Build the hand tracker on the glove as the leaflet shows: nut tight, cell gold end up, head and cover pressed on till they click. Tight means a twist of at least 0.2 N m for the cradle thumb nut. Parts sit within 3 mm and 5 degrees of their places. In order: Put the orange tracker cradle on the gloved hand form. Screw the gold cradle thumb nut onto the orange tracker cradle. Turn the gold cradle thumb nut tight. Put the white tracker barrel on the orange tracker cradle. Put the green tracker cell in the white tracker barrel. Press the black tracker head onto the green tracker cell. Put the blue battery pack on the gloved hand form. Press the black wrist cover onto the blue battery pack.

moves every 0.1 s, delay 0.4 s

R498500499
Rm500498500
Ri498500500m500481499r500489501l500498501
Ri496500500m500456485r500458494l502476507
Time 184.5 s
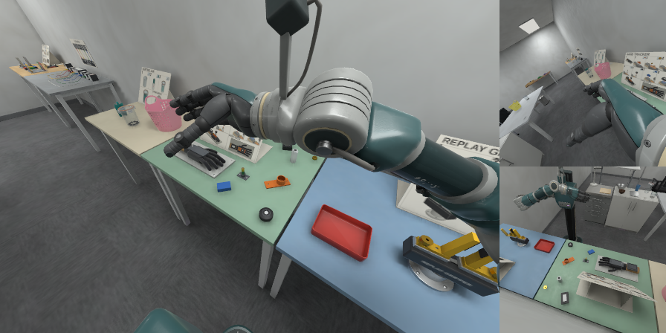C541 R475526310408536485480487597096t515488623i521606624m504606625r487607622l472604602e596546272

Ri495500500m502444462r502436467l506446496
Rm502458456r503448447l507438468
Ri498500500m502481468r502475456l504461454
Rl502488462
Rm500499494l500500484
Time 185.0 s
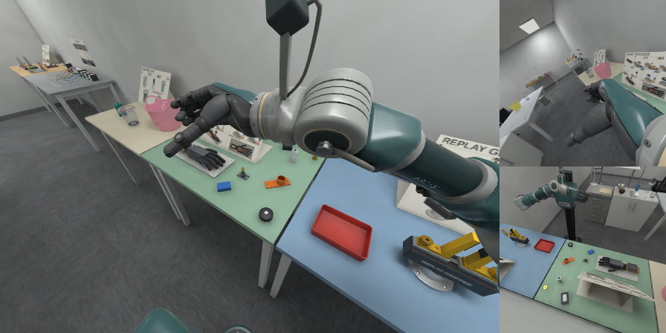C541 R475526310408536485480487597086t515488623i518605624m504573618r487578620l473590608e596546272

Rm500500495r500501495l501500495
R499500500
R500500500497500501500
R501499500493500504500l500501499
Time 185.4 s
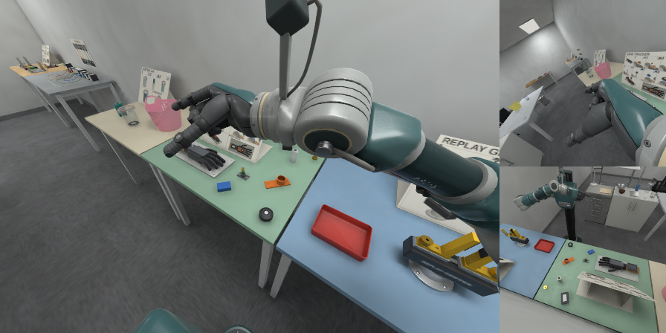C541 R475526310408536485480487597071t515488623i516605624m506543578r490539571l479539562e596546272

R504498499489500507500e505502495
R506496500484501510500e508503493
R510494500480501513500e510506491
R512493501475501516500e511509490
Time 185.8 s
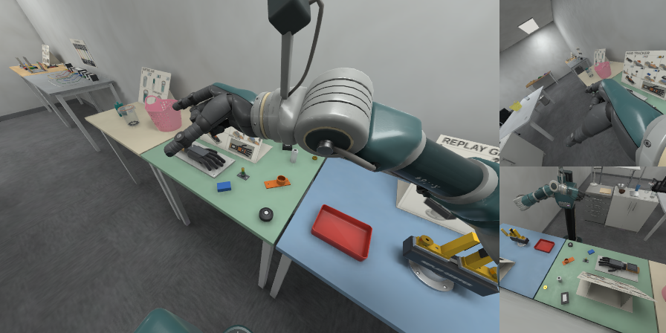C541 R476525310407534485480490597072t515488623i516605624m506544574r490540567l479538560e596546272

R516492503470501519500e513508487
R519490506466502522500e513509486
R524488509462502525500e515511484
R529488512459502527500e516512482
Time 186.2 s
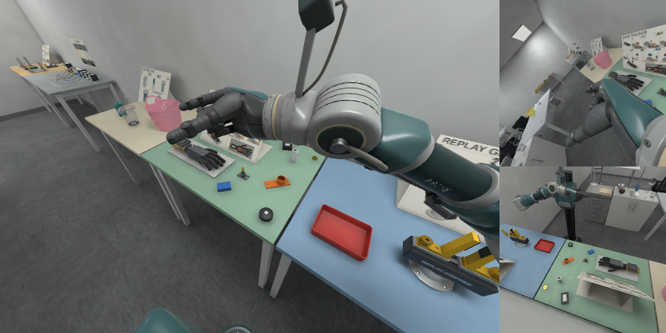C541 R480522310403511479480514597072t515488623i516605624m506543574r490540566l479539560e600549269

R534487516456502530500e516513480
R539489519453503533500e516514478
R545491523450503537500e517514475
R551496526448503540500e516514473
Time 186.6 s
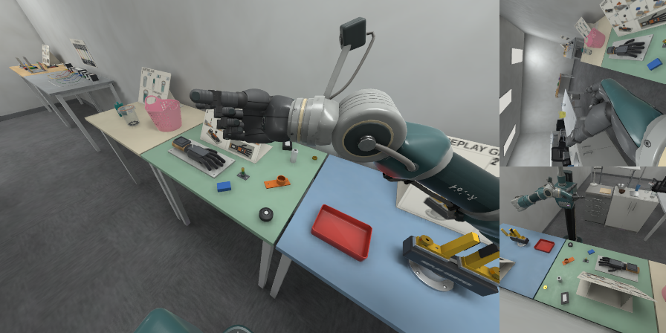C541 R488518313405474484473548584072t515488623i516605624m506543574r490540566l479539560e604551264

R557501529447502542500e515515472
R561507530447502545500
R565516530447503548500
R568522527448504551500
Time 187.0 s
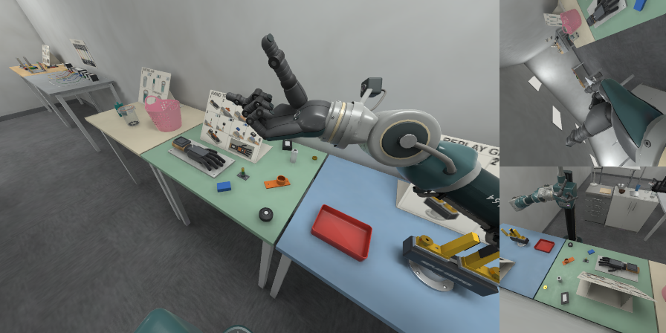C541 R509511325433430527440571536072t515488623i516605624m506543574r490540566l479539560e613556253

R570529523449504553500
R569536519451504555500
R568542514454506557500
R565546507456507558500
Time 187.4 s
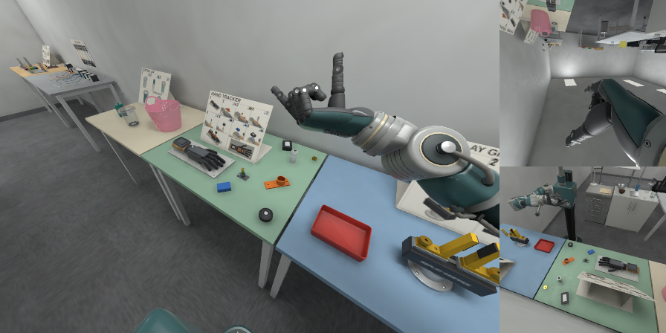C541 R538518339481442579404529499072t515488623i516605624m506543574r490540566l479539560e618562240

R561549500459509559500
R556550494463510558500
R551550489466512557500
R546548485469513555500
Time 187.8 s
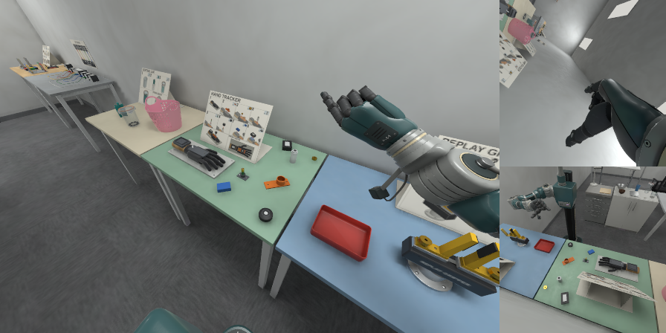C541 R564534345510495599408462507072t515488623i516605624m506543574r490540566l479539560e621564230

R541546481472514553500e502498468
R536543479474515550500
R531539477477516546500
R525535477479516543500
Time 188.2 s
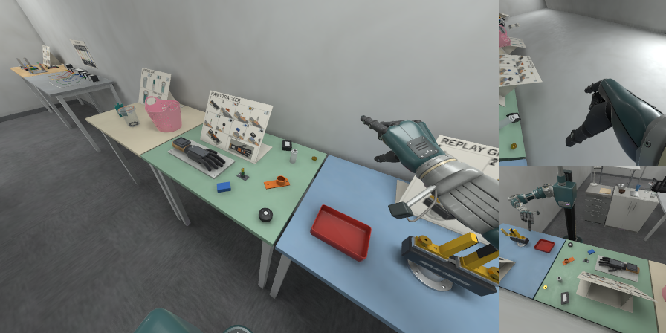C541 R588559341500555583473420553072t515488623i516605624m506543574r490540566l479539560e623567213

R521532477482516539500
R518526478484515534500
R514522480487513529500
R511518483489512524500e499493485
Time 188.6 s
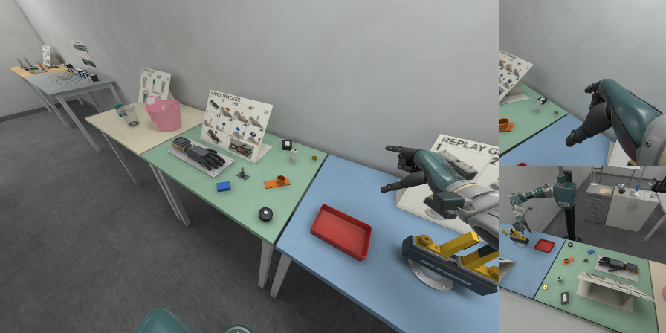C541 R600574333475570567529440574072t515488623i516605624m506543574r490540566l479539560e623565205

R508515485491510520500
R505510488493508515500
R502508492495505510500
R501504495497503506500
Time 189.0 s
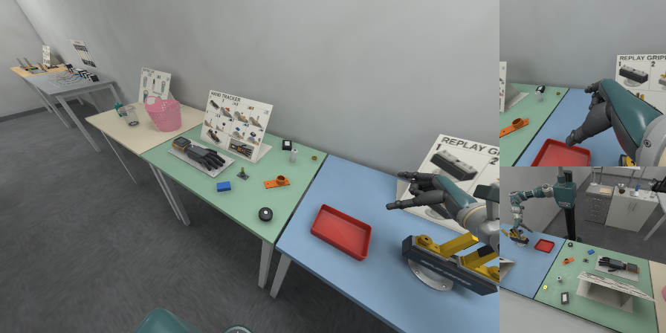C541 R606584324455567559564478574072t515488623i516605624m506543574r490540566l479539560e623565197

hold
hold
hold
hold
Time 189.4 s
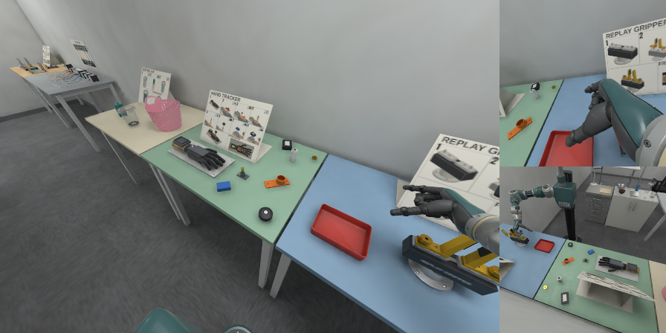C541 R608588320448562559574498568072t515488623i516605624m506543574r490540566l479539560e622562193

hold
R497499500
R496499500
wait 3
R503488499500499500500t500503501i500497501
